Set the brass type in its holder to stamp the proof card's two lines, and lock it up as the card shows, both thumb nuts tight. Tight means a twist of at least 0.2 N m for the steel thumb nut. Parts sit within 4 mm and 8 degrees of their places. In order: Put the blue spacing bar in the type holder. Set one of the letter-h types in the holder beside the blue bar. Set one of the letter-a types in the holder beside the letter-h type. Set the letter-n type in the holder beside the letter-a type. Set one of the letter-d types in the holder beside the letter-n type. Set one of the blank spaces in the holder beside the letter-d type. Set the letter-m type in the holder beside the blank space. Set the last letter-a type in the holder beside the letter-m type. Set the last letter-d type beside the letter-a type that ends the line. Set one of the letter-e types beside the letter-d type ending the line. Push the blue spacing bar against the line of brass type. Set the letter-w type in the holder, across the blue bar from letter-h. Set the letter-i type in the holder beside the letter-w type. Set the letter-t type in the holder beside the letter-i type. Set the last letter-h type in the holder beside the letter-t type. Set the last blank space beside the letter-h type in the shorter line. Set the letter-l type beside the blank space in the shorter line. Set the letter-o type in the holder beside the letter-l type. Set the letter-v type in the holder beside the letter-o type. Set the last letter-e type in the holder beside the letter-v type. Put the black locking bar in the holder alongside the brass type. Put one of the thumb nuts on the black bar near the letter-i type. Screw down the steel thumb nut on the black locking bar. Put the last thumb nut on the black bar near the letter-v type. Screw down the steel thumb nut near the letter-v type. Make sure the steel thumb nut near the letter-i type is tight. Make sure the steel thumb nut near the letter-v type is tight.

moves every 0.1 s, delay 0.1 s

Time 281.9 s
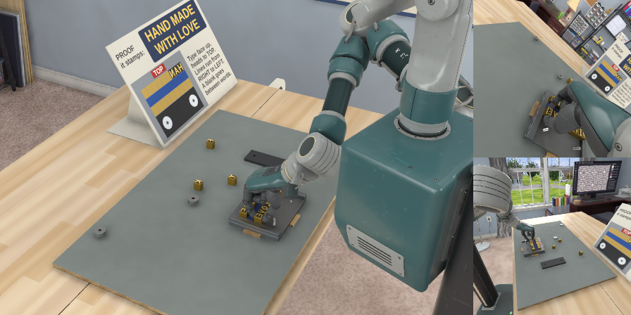C535 R511709494493600504411492544006t516532624i516561625m507544565r490542557l478541552e569624547

hold
hold
Rt500504499i501497499
Rt500499500i500499500
Ri500501500
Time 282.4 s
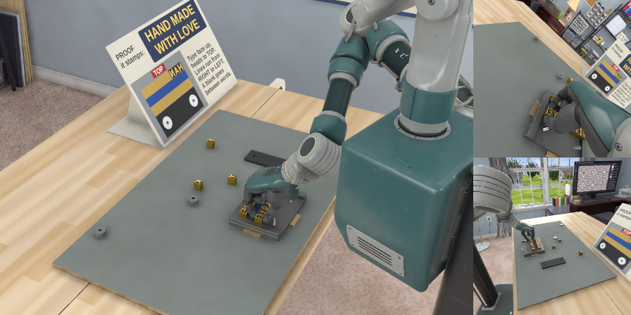C535 R512709494493600504411492544006t516532624i516561625m507544565r490542557l478541552e569624547

Rt500498500i499502500
Rt500498500i500502500
hold
Ri500501500m500500502r500499502l500499501
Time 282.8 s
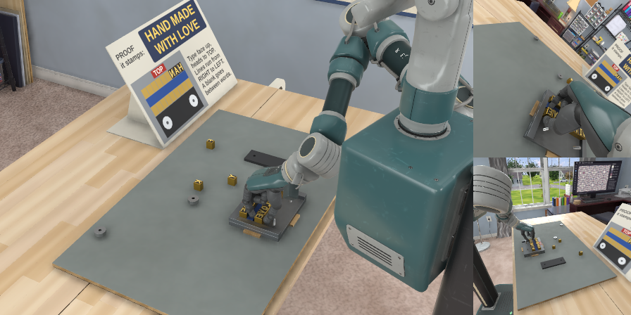C535 R512709494493600504411492544010t515529624i516564625m507544565r490542557l478541552e569624547

Rt500499500m500498504r500499504l500498503
R500499498i500501500m500498505l501498503
R500497498m500498504l501499505
R500493498i500501500m500499503r500500502
R500487499m500500502l500500503
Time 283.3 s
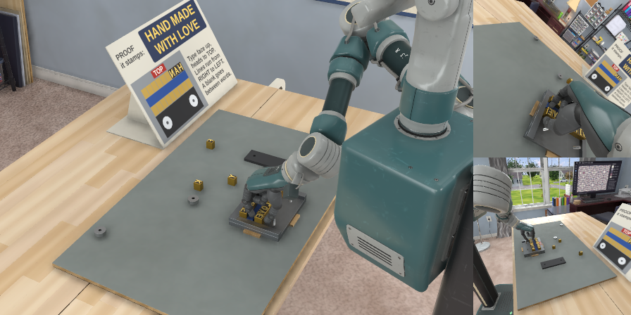C535 R512708493493600504411492544010t515529624i516565625m507542569r490541561l479539556e569624547

R500486499500505500500t500494500i500506500m500500502r500500502l500500502
R500489499500513499500t500491500i500509500r500500502
R502494500500522499500m499501502
R505496502500531499500m499502503r500500502
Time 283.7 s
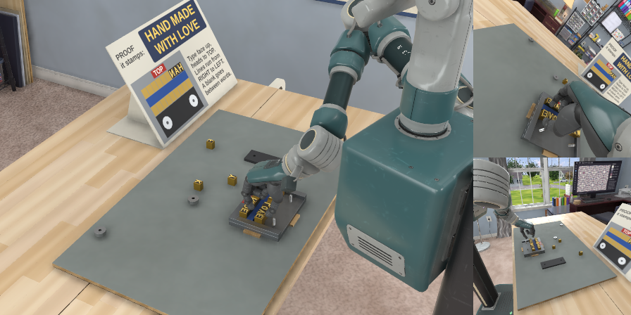C535 R512704494493600504414492551017t515524624i516570625m507542572r490541563l479539559e568621546

R507497503499536499500t500498500
R508498503499537499500r500499501e476512491
R508500503499537499500i499500500r500499501e474499487
R508501503499537499500e473485483
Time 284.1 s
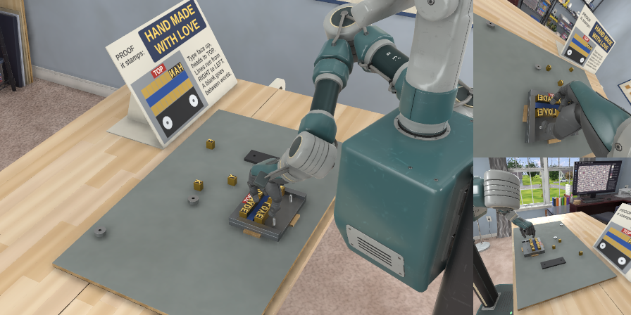C535 R514702495497600504447495584025t515520624i516575625m506544574r490541565l479539559e559626543

R507502504499538499500e477480484
R507503504499538500500e485492490
R506506503499538500500e491507496
R504508502498537500500
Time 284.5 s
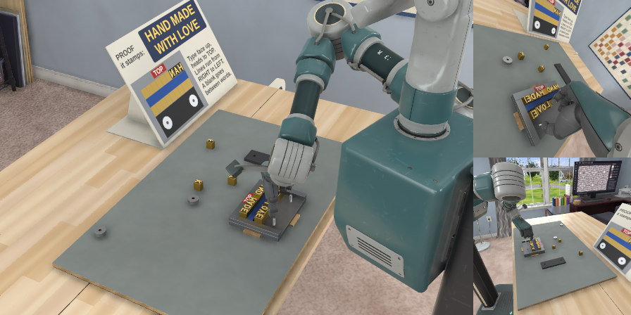C535 R517703497499600503496497600025t515519624i515575625m506544574r490540566l479539559e549621537

R502508500498533500500e496513499
R501506499499525500500e495501497
R500504498500515500500e494493495
Re497496497
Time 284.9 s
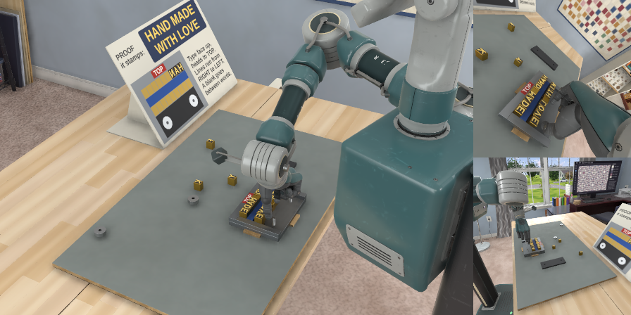C535 R519706498500600500541500591025t515519624i515575625m506544574r490540566l479539559e547626536

R500500499500502500500
hold
hold
R500504499
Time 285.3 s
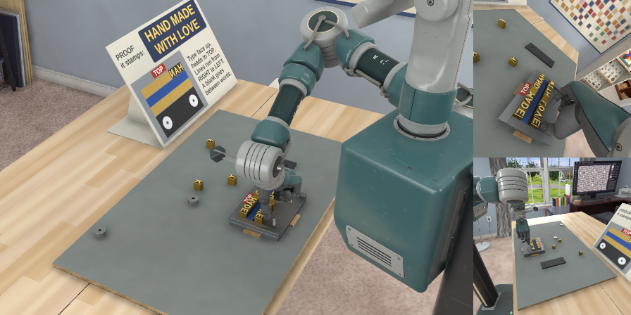C535 R519707498500600500547500588025t515519624i515575625m506544574r490540566l479539559e546624535

R500508500500500500500
R500510500
R500509500
R498505500
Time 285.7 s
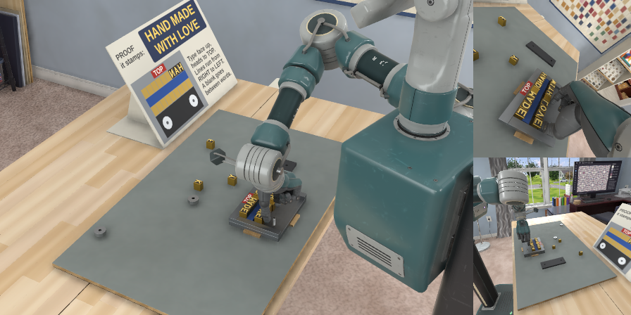C535 R519709498500600500547500588025t515519624i515575625m506544574r490540566l479539559e546626535

R497502501
R501500506
R506500512
R510500517
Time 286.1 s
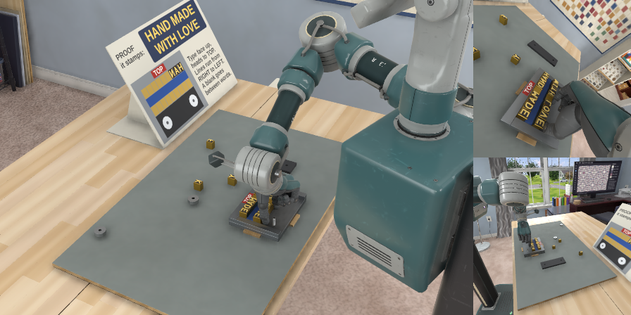C535 R518711499500600500547500588025t515519624i515575625m506544574r490540566l479539559e547627536

R510500518
R510500518
R510499517
R508498510
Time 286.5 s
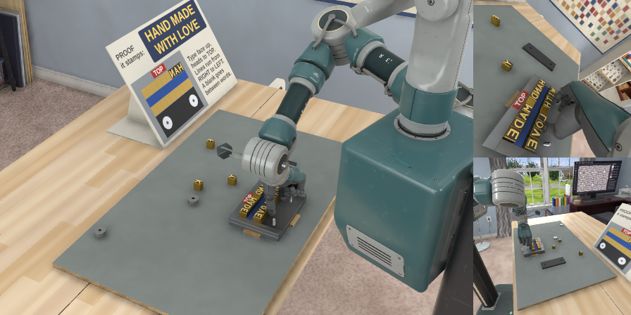C535 R522711507500600500547500588025t515519624i515575625m506544574r490540566l479539559e554625540

R505496502
R502491497
R500486496
R501482496
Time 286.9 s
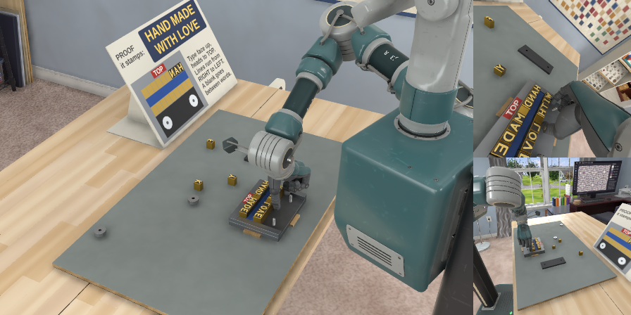C535 R525709510500600500547500588025t515519624i515575625m506544574r490540566l479539559e558624542

R501482497
R501488498
hold
hold
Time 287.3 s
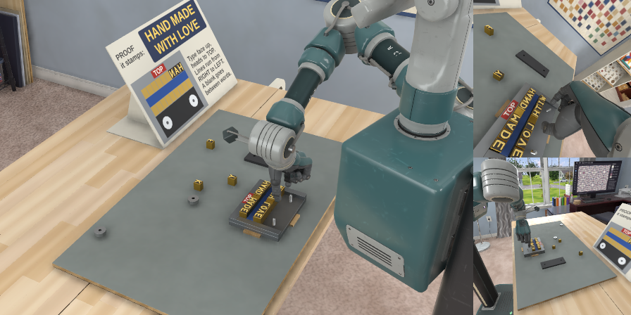C535 R525703509500600500547500588025t515519624i515575625m506544574r490540566l479539559e559620542

hold
Rt500499500i500501500
Rt500493501i500509501
Rt500482501i500520501
Rt500474499i500525499
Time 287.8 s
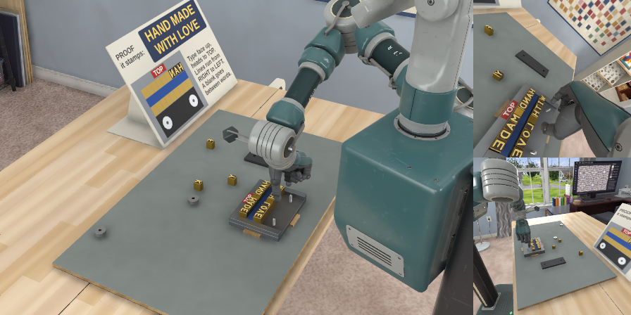C535 R525703509500600500547500588028t515518625i515577626m506544575r490540566l479539559e559620542

Rt500476498i500522497
hold
hold
hold
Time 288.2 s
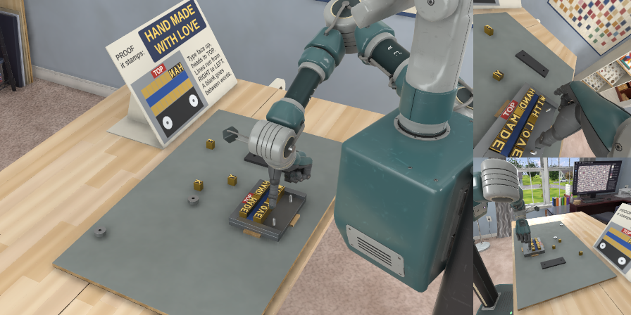C535 R525703509500600500547500588071t515489623i515606624m506544575r490540566l479539559e559620542

Rt500499500
R499499503t500509501i500495502
R498499510t500511501i500489502
R497500519t500514501i500489501
R497500526i500489499
